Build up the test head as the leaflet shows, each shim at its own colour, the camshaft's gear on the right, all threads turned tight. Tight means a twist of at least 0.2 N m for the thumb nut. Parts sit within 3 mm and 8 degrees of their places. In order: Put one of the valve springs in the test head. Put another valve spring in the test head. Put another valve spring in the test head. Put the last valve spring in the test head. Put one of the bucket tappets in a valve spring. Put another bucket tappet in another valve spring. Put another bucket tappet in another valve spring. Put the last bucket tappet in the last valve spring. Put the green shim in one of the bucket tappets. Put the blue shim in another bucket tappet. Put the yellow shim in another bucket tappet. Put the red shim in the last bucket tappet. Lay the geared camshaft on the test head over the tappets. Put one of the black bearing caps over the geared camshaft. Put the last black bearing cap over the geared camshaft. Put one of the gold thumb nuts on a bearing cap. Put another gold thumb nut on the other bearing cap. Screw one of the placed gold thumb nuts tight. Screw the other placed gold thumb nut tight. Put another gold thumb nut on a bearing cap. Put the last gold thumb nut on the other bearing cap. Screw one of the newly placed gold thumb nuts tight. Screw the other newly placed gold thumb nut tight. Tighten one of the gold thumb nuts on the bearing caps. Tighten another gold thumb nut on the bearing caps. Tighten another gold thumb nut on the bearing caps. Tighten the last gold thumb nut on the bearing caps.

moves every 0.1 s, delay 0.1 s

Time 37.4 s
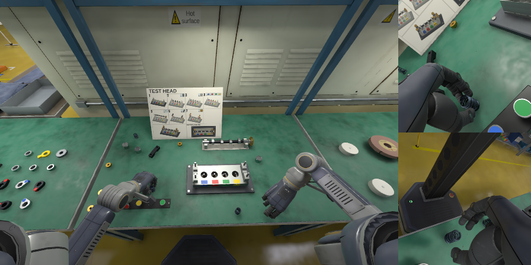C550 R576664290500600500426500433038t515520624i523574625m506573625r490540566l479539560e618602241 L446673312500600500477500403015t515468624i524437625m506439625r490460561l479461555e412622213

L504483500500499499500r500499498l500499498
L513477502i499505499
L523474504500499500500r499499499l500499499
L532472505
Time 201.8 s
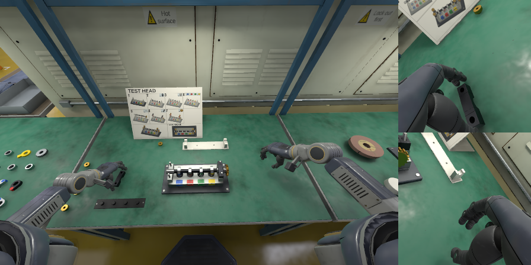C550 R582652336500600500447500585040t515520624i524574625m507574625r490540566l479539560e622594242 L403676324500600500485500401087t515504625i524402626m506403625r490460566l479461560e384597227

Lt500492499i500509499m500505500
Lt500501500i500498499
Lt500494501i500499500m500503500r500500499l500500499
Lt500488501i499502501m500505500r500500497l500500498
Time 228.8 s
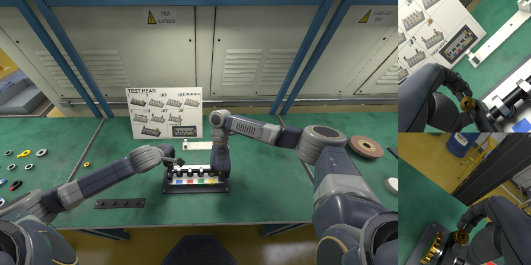C550 R526649321500600500504500400022t515527625i524564626m506565625r490540566l478539560e584585309 L468649333500600500486500401019t515470624i523437625m506436624r489457556l478458551e394605269

R500500499500543500500t502518494i499493497m499493497r500500497l501500497 L500501500500538500500t501479493m500506498
R501499499500547500500t502520493i498491497m499492497r500500497e534512474 L500500500500542500500t501480494i499508497
R500499499500543501500t503523492i498489497m499491497r500500497l501500497 L500500500500539500500t501482494m500505498
R500499499500541501500t504524491i498488496m500490496r500500497e529511471 L499501500500537499500t501483495
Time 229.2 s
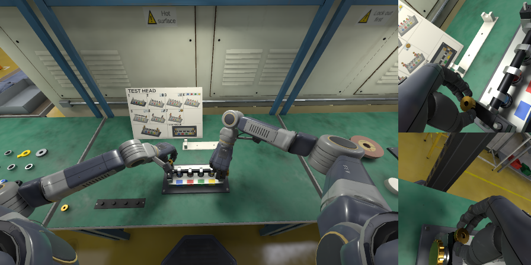C550 R526650321501600500455500411019t514530624i524564625m506564624r490540563l479539557e594588302 L468650333499600499445499417019t515470624i523437625m506436624r489457556l478458551e387591270

R500499499501539500500t504525491i498487496m500489496r500500497l500500498 L499500500500536499500t501481494e499475514
R500499499501538500500t503523492i498488496m500490496r500500497l500500498 L499500501501534499500t501480493m500506498
R500499499500540500500t503521493i498489497m500491497l500501498e523508468 L500500501501536499500t500479493i498510497
R500499500500545500500t503519494i499490497m500492497r500501497l500501498 L500500500500541500500m500507498
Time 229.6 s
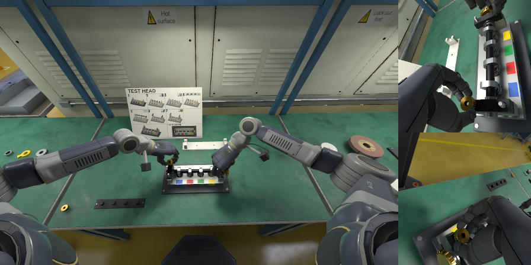C550 R526650321500600500409500458018t515530624i524563625m506564624r490540559l479539554e608593285 L468650333499600500408499462018t516470624i524436625m506436624r489457556l478458551e386581277

R500500500500548500500t502516495i499491498m500494498l500501498 L501500500500544500500t500478492i498512496m500508497
R500500499500549500500t502514496i499493498e511518461 L501500500500545499500t500479493e524507529
R500500499500549500500t502513497m500495498r500501499l500501499e503524463 L501500500500544499500
R500500499500548500500t502511497i498494498m500496498 L501500500500544500500t500480493i498511497m500507497
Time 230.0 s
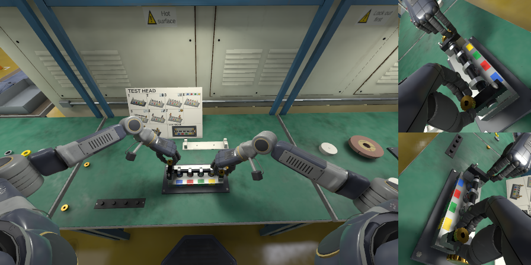C550 R526650321501600500404501527019t515530624i524563625m506564625r490541557l478541552e614600269 L468650333500600500403500525018t516469624i524436625m506436625r489457556l478458551e395584288

R500500500500548500500r499502499l500501499 L501500500500544500500e532493533
R500500500500549500500t502511497i499495499m500496499e472545475 L501500500500545500500
R500499500501551499500t502512497m500496499 L501500499500546500500
R500499501501554499500t503516496i499493498m500494498 L500500499500548500500
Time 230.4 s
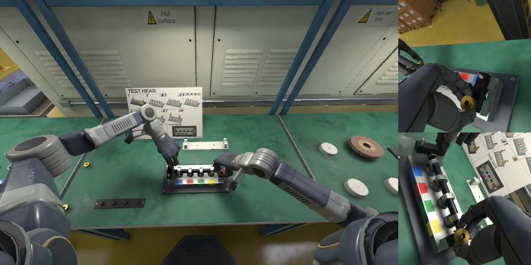C550 R526650321500600499438500579019t515529624i524563625m506564624r490543556l478542551e608612260 L468649333500600500432500573018t516469624i524435625m506436624r489457556l478458551e405582298

R500499501500555499500t502515496m500495498 L500500499500549500500t499481494e539490524
R501500500500543499500t501508498i499497499m500498499 L501500499500538501500t499490498i499506499m500504499
R501500499500521499500t500501499i500501500m500501500 L501500499500518501500t501500500i500499500m500501500
Rt501499499i500503500m500502500 L500500499500505500500t501501500i500499500m500499500
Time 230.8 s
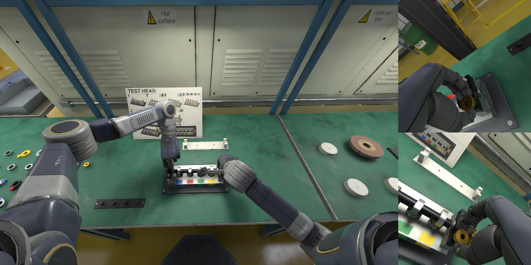C550 R526649321499600500510500599020t514528625i524562625m506563625r490543556l478542551e584630255 L468650333500600500493500600019t516470624i524435625m506435625r489457556l478458551e420578308

R501501499500501499500t501498500i500504500m500503500 Lt500502500i500497500m500497500
R501501500500488499500t501498500i500505500m500505500 L500500499500488500500t500503500i500497500m500496500
R500501499500466499500t500497500i500505500r500499502l500499501 L500500499500466500500t500503500i500497500e478505489
R501500498500451499500t500498500m500503500r501497503l501497503 L500500499500451500500t500503500r500501501l500501501
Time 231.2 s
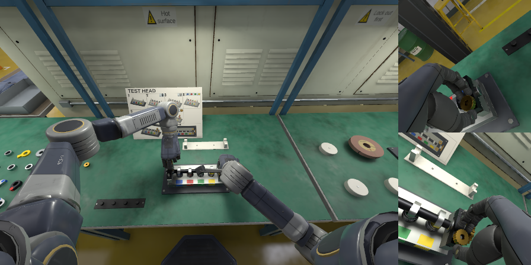C550 R526649321500600500499500600028t515524624i524567625m506568625r490543556l478542551e591626256 L468650333500600500481500598026t516473624i524432625m506432625r489457556l478458551e416579305

R501500497499446500500t500499500m500502501r500498506l500499504 L500499499500447500500t499503500l500500503
R500500498499447500500r500499504l501499503 L500499498500448499500i500499500m500499500r500502506l500501504e460510468
R500499499500450501500r500500503l500501504 L499499499500450499500r500501504l501502506
R500499499500451501500r500500502l501499504e524454530 L499499499500452500500r500501507l501501503e467506466
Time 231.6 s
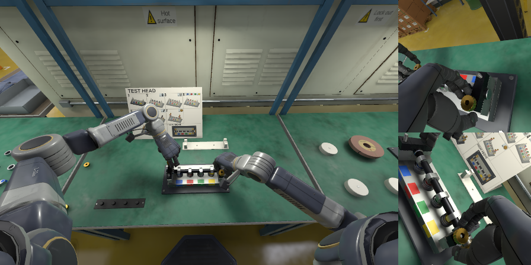C550 R526650321501600500436501577032t515523624i524570625m506570625r490540561l478540555e608611261 L468650333500600500423500564030t516476624i524430625m506430625r490458558l477458554e403583295

R501499500500452501500r500500502l501499504 L500499499500452500500l501500502
R500499501500453501500r500500502 L500499498500453500500r501501503l501500502e474497469
R500498501500457501500r500500502l500500501 L500499499500457499500r500500502e479487477
R499498499500463501500r500500502 L500499499501463499500r500500501e485479487
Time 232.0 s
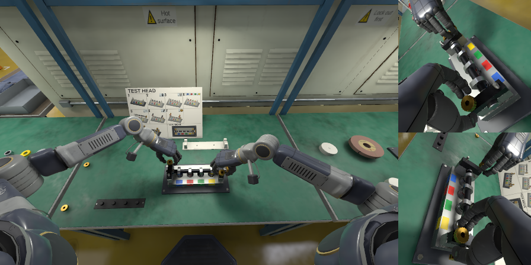C550 R526650321501600500400501508032t515523624i524570625m506570625r490540564l479539559e613594277 L468650333499600500401499490031t515476624i524430625m506430625r490460565l479460558e388582279

R500499499500467501500 L500500499500467500500r500500501l500501501
R500500499500468500500 L501500499500468500500e494486496
R500500499500468500500 L501499498500468500500e497509490
R500499499500468500500 L501499498500468500500e499529485
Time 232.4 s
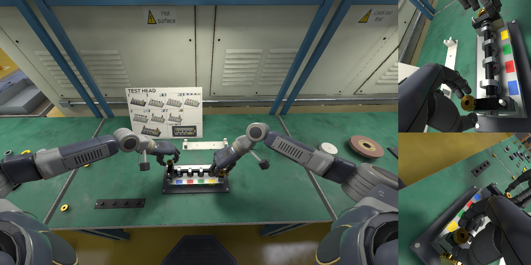C550 R526649321500600500407500464032t515523624i524570625m506570625r490540566l479539559e608593285 L468650333499600500414499448031t515476624i524430625m506430625r490460566l478461559e385576277

R500500499500468499500 L500499500500467500500
R500500499500462499500 L500500500500462500500
R500500499500454500500e466488533 L500499501501454500500
R500500499500449500500 L500499501501448501500
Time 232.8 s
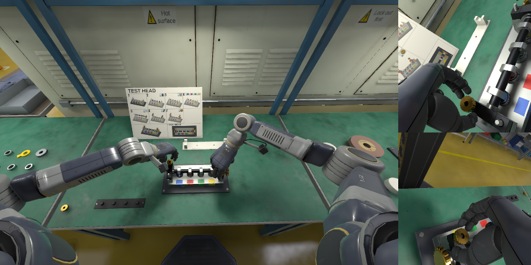C550 R526649321500600500437500423033t515523624i524570625m506570625r490540566l479539559e599590297 L468650332500600499450499413031t515476624i524430625m506430625r490460566l478461560e387591271

R500500499500448500500t500502500i500499500m500498500e461484529 L500499500501446501500t500499500i500502500m500501500
R500499499500462500500t500505500i500496500m500495500 L500500499500461501500t500496500i500505500m500504500
R501499500500483500500t500505500m500495500 L500500499500482501500i500505500m500504500
R501500499t500505500i500496500m500495500 Lt500496500i500505500m500504500
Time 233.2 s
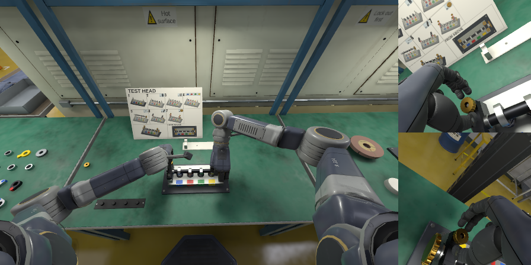C550 R526650321500600500504500400027t515526624i524567625m506567626r490540566l479539559e584584308 L468650333501600500521500402027t515474624i524433625m506432625r490460566l478461560e403610274

R500500499501501500500t500502499i500499500m500499499 L500500499500501501500t500498500i500501500m499500500
R500500499501517500500t501512497i499495499m500494498r500500499l500500499 L500501499500518500500t501487496i499505498m500504498r500500498l501500499
R500500499500539500500t502519494i499492498m500491496r500500497l501500497e527511482 L500501499500539500500t502476492i498510496m500509496r500500497l501500497e466471488
R500500499500551500500 L499500499500550500500t503470488i498513495m500512495r500500497
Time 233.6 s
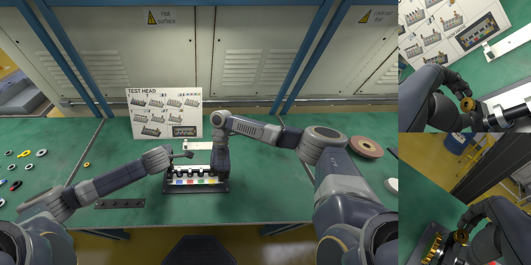C550 R526650321500600500487500401020t514530624i523564625m506565625r490540565l478539559e589586305 L468650333500600500504500400020t516471624i523437625m506436624r490460565l479461559e396605271

R500499499500552500500t503520493i499492497m499491496r500500497l501501497e537514468 L499499499500552500500t503465484i498516494m499514494r500500497l501500497
R500499499500546501500t503521493m499490496r500500497 L499499500500547500500m499514494r500500497
R500499499500538501500i498491497m499489496l500500498e526509471 L499499500500539499500i498518494m500516494r500500497l500500498
R500499499500533500500r500500497l500500498 L499499500500534499500t501469486i498516494m500514494r500500497l500500498
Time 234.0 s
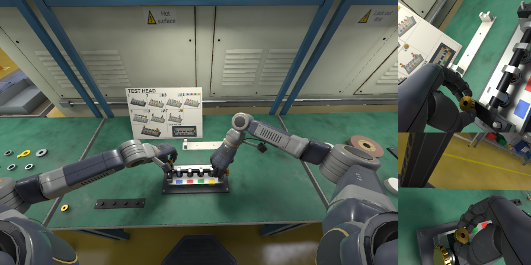C550 R526650321500600500429500429018t515530624i524564624m506564625r490540562l479540556e600591295 L468650333499600499443499418017t517469623i523437624m505437624r490460562l479461556e386588272

R500499499500532500500m500490496l500500498 L499499501501532499500t501472489i498515495m500513495l500500498
R500499499500532500500t502520494r500501497l500501498e518505474 L500499501501532499500t500477492i497511496m499510496r500499497l500499498
R500499499500533500500 L500499501500533500500t499481494i498509497m500508497l500499498e507515506
R500499499500533500500t502518494i499492498m500491497l500501498 L500499501500534500500t498485496i498507498m500506498e512529506
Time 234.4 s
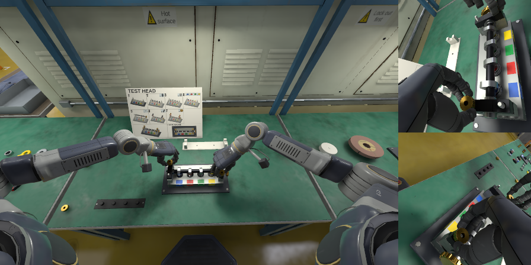C550 R526650321500600500403500477018t515530624i523564625m506563625r490540558l479540553e611594281 L468650333499600500408499460018t517470624i524437625m506436624r490459558l479460553e386579278

R500500499500537500500t502517494m500492497r500501499e510512471 L500499501500538499500t498488496m500505498r499499499l500499499
R500500499500543500500t501517495l500501499e504523465 L500499501500544499500i499507498
R500500499500547500500t501516495r499501499 L500499501500548500500r500499499l500499499
R500500499500548500500t502517495r499501499e490531471 L500499501500549500500t498484495i499509497m500507497r500498499
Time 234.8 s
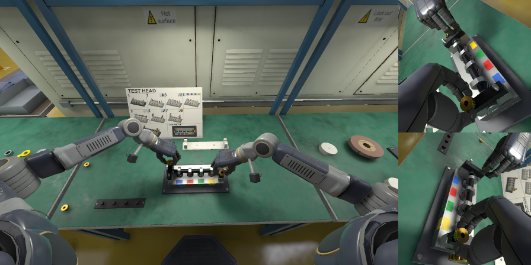C550 R526650321500600500407500536019t515530624i523564625m506564625r490541557l478541551e614602267 L468650333500600500402500519019t517470624i524436625m506436624r490459557l478459551e395585287

R500500500500548499500r500501499 L500499500500549500500t499480494i498511497m500509497
R500500500500550499500t502516495i499493498r500501499 L500499500500550500500t499479493i498512496m500510496e539490536
R500500501501553499500 L500499500500552500500t499478492i498513496m500511496e542481536
R500499501501555500500 L501499500500554500500t499480493i498512496m500510496
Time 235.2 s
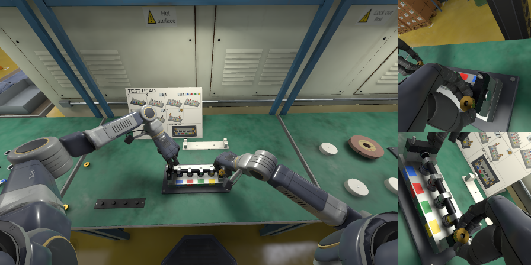C550 R526650321500600499454500589019t514530624i523563625m506563625r490542556l478542551e601620257 L468650333500600500440500580018t516470624i524437625m506436624r490457556l478458551e410581302

R501499501501552500500t502513497i499496499m500495498 L501499500500551500500t499485496i498509498m500508498e542489525
R501500500500532499500t501505499i500499500m500499500 L501499500500532500500t500495499i499503499m500503499
Rt501501500i500502500m500502500 L501499500500512501500t500501500i500499500m500499500
Rt501499500i500503500m500503500 Lt500502500i500498500m500498500
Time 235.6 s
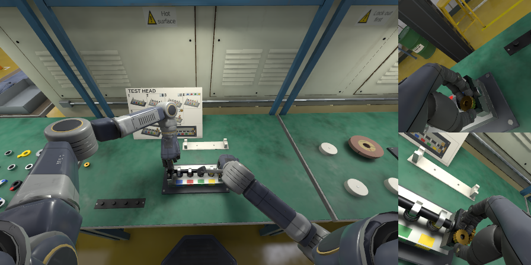C550 R526650321499600500511500599021t513528624i523563625m506563625r490543556l478542551e585630256 L468650333501600500494500600020t516470624i524436625m506435625r490457556l478458551e421578308

Rt501498500i500504500m500504500 Lt500503500i500497500m500497500
R501501499499500499500t501498499i500505500m500504500 Lt500504500i500497500m500497500
Rt500498499i500503500m500503500
Ri500501500
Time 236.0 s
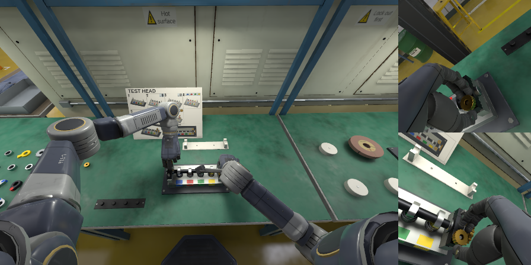C550 R526650321500600500512500599028t514525624i523568625m506568625r490543556l478542551e584630256 L468650333500600500494500600027t516474624i525432626m506431625r490457556l478458551e421578308

Rt500499500m500501500r500499502l500499501 Lt499501500i500498500r500500503l500501501
Ri500501500m500501500l500500503 Lt499501500i499498500m500499500r500501504l501502505
Rm500501500r500498505l500499503 L499499498t499501500r500502507l500501504
R500500498t501500500r500499504l501498506 Lr500501504l500501503
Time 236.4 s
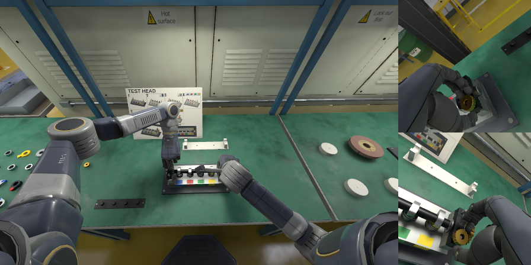C550 R526650321500600500512500599031t514523624i523569625m506569625r490541558l478541553e584630256 L468650333500600500494500600030t515476624i524430626m506430625r490458559l478460554e421578308

Lt500501500r500500503l500500502
Ri500501500r500500502l500500503 Lr500500502
Rr500500502l500500502 Lr500500502l501500502
Rr500500502
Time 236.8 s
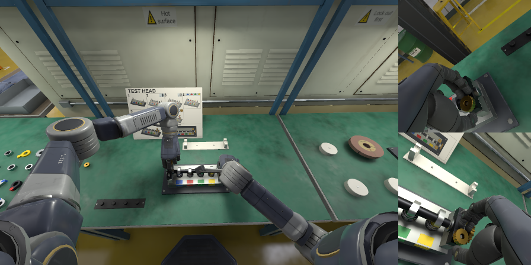C550 R526650321500600500512500599032t515523624i523570625m506570625r490540562l478540558e584630256 L468650333500600500494500600031t515476624i524430626m506430625r490459564l478460557e421578308

R500499500501488500500r500500502 L500500498500488500500r500501501l500500502
R500500500500466500500r500500502l501500501 L500500498500466500500r500501501l500500502e476507487
R501500498500451500500r500500502 L500499499500451500500r500501501
R500499497500447500500r500500502 L500499500500447499500e459510472
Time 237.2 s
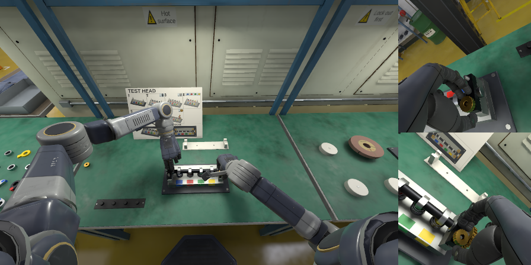C550 R526650321501600500469501595032t515523624i523570625m506570625r490540565l479539560e599621257 L468650333499600500453500588032t515476624i524430626m506430625r490459565l478461559e412580302

R500499498500448501500 L500499499500448499500
R500499499500450501500e535451525 L499499499500450500500e462506467
R500498500500452501500 L500499499500452500500
R500498500500452501500e509466533 L499500499500452500500e470500466
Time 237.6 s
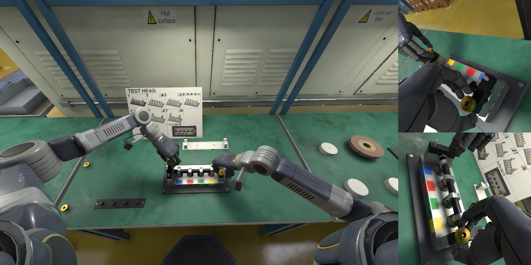C550 R526650320502600500413501548032t515523624i523570625m506570625r490540566l479539560e614601267 L468650333500600500405500532032t515476624i524430626m506430625r490460566l478461559e396583288

R500498501500453501500 L500500498501453500500
R498498500500458501500 L500499499501458500500e480486478
R498498499500464501500 L500499499500465499500e487478489
R500499499500468501500 L500499499500468500500
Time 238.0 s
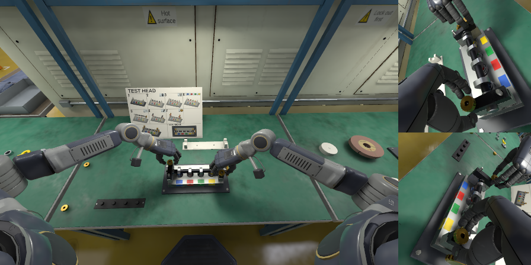C550 R526650321501600500401501488032t515523624i523570625m506570625r490540566l479539560e612594280 L468650333500600500404500471032t515476624i524430626m506430625r490460566l478461559e387577278

R501500499500470501500 L500499499500470500500
R500500499500470500500 L501499498500471499500e496499494
R500499499500471500500 L501500498500471499500e497526486
R499499499500471500500 L501500499500470500500
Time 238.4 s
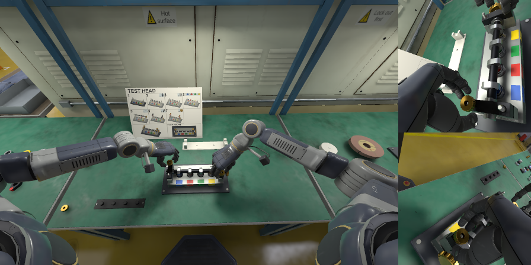C550 R526650320500600500416500446032t515523624i523570625m506570625r490540566l479539560e605592290 L468650332500600499426500433032t515476624i524430626m506430625r490460566l478461559e384577275

R500500499500467499500e477490528 L500499500500466501500
R500500499500459499500 L500499500500459501500
R500500500500453500500e465486533 L500499501501452500500
R500500499500449500500 L500499501501447500500
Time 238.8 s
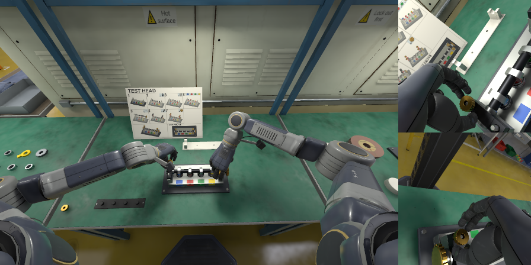C550 R526650321500600500452500412032t515523624i523570625m506570625r490540566l479539560e597589299 L468650332500600499467499406032t515476624i524430626m506430625r490460566l478461559e387591272

R500500499500453500500t500504500i500497500m500495500e464486525 L499499500501451501500t500496500i500506500m500505500
R500499499500472500500 L499500499500471501500
R501499499500490500500m500495500 L500501499500490501500t500496500i500506500m500505500
R501500499500499500500t500503500i500497500m500497500 Lt500501500i500501500m500501500
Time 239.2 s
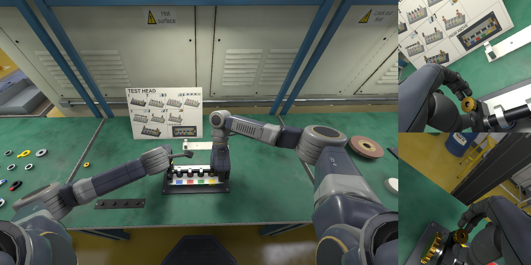C550 R526650321500600500504500400025t515527624i523568625m506566625r490540566l479539560e584584308 L468650333501600500522500402024t515474624i524435626m506434625r490460566l478461559e401608275

R500500499501508500500 L501500499500508501500t501489497i499505498m500504498r500500499l500500499
R500500499501529500500t500498501i500497501m501500500 L501500499499529501500t502477493i498511496m499510496r500500497l500500497e476479492
R500500499500546500500t501508498i500498499m500495498r500500499l500500499e533512477 L500500499500546500500t503466486i498517494m499515493l501500497e463462487
R501500499500551500500t502522493i499492497m499489495r500500497l500500497 L500500498500552500500t503466485i498517493m499514493r500500497
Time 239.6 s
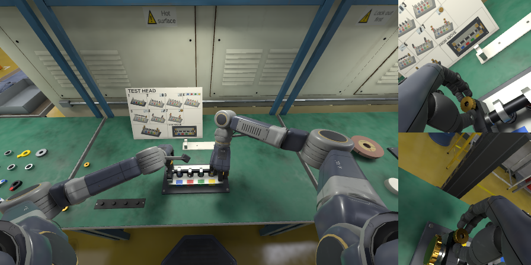C550 R526650321501600500467500405022t515527624i524565625m507564625r490540566l479539560e591587304 L468650333500600500485500401018t516471624i523437625m506438624r490460563l479461557e393599272

R501499499500549501500t503527490i498489496m499486494e536513467 L500500498500550500500t502468486i498516494m500513494r500500497l501499498
R500499499500542501500t503524492r500500497l501500497 L500499499500542499500t502472489i497515495m500512495l501499498
R500498499500534500500t502524491i498489497m499486494r500500497l501501498 L500499499500534499500t501476491i498513496m500511496r500500497l500500498
R500498499500530500500i499489497r500500497l501501498e518506477 L500499499500529499500t500480493i498511497m500508497l500500498
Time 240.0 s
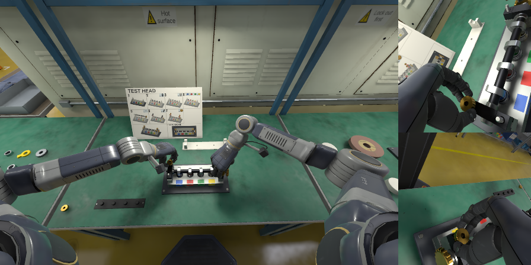C550 R526650321500600500421500439019t515530624i523564624m506563625r490540562l479539556e602591293 L468650332500600499433499426018t516470623i524437625m506437624r490460561l479460555e385582273

R500499499500529500500t501522492i499490497m500487495r500500497l500500498 L499499500500529500500t500485495i499508497m500506497r500499497l500500498
R500499499501529500500t501520493i499491497m500488495r500500497l500500498 L499500500500530500500t499488497i498507498m501505498l500499498
R500499499501530500500t501518494i499492498m500489496l500500498e514504477 L500499500500530500500t499491497m500504498l500499498e505524501
R500499499500530500500t501516495i499493498r500501498l500501498 L500499499500531499500t498490497r499499499
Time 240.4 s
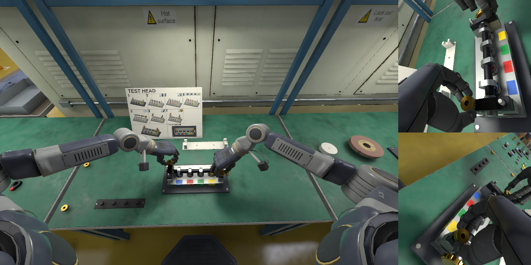C550 R526650321500600500402500478018t515530624i524563625m506563625r490540559l479540554e609594283 L468650333499600500408499461019t516471624i524436625m506437624r490459557l479459552e386573279

R500499499500535500500i499494498m500490496r500501498l500501498e510508474 L500500499500536499500t498489497r499499499l500499499
R500500499500542500500t501514496e505520467 L500499499500543500500t499484495i499510497m500507498
R500500499500546500500t500513496i499495498m500491496r499501499l500501499 L500499499500547500500t500479493i499513496m500509497r500499499
R500500499500548500500e490531470 L500499499500548500500m500510496e532500535
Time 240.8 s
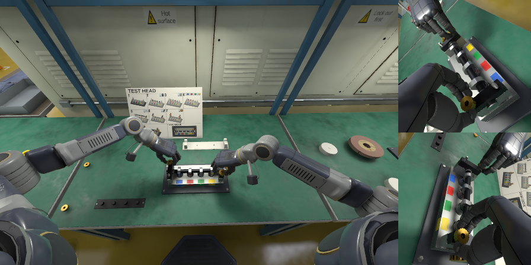C550 R526650321500600500406500534019t515530624i524563624m506563625r490541557l478541551e614598271 L468650333500600500401500517019t516470623i524436625m506437624r490458556l478458551e391582283

R500500499500548500500t501514496r500502499 L500500499500549501500t499478493i498514496m500511496
R500499499500550500500t502517495i498494499m499489496 L500499499500551501500t499479493i497513496e540493536
R501499500500552499500t503520493i498493498m499488495 L499499499500552501500t499483495i497512497m500509497
R501499500500554499500t503520494 L499500499500554501500t499486496i498509497m500507498e544490530
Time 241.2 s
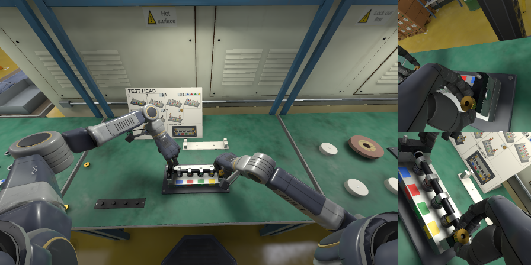C550 R526650321500600500461500592019t514529624i523563625m506563625r490543556l478542551e601620257 L468650333501600501446500584018t516470624i524437626m506437625r490457556l478458551e409580301

R501499500501553499500t502517495i499493498m500490496 L500500499499553501500t499490497i499507498m500505498
R501499499500535499500t500507499i500498500m500497499 L500499499499535501500t500496499i500503499m500502499
R501500499500513499500t499500500i500501500m500501500 Lt500501500i500499500m500499500
R501500499500503499500t500499500i500503500m500503500 L499500499t500502500i500498500m500498500
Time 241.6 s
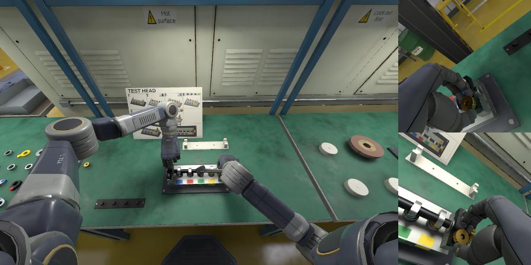C550 R526650321499600500512500599021t514527625i523564625m506564625r490543556l478542551e584630255 L468650333501600500494500600021t516471624i524435626m506436625r490457556l478458551e421577308

R501500498500498499500t500498499i500504500m500504500 L499500499500498501500t499503500i500498500m500497500
R500500499499479499500t500497499i500504500m500504500 L499500498500480501500t499504500i500497500m500497500e487501494
R500500499499458499500i500502500m500503500 L499500498500459501500i499495500m500496500r500502503l500501501
R501500498500448500500i500501500m500503500r500499502l500499501 L499499499500449500500r500502506l501502505e461510476
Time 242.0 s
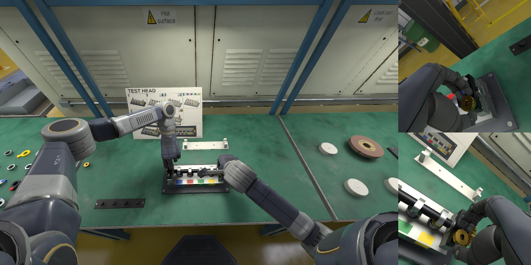C550 R526650321501600500491500600028t514524624i523568625m506568625r490543556l478542551e588628256 L468650333500600500474500597027t516475624i524432626m506433625r490458556l478458551e418577307

R500501497500446500500i500501500r500498504l500498502 L500499498500447500500t500502500i500498499r500502506l500502504
R500500497499448500500t501500501r500499504l501498503 L500499498500449500500r500500503l501501506e460508467
R500499499499451501500i500502501l501499505 L500499499500451499500r500500502
R501499500500452501500r500498504e518458530 L499499499500452499500r500500502l501501503e467502466
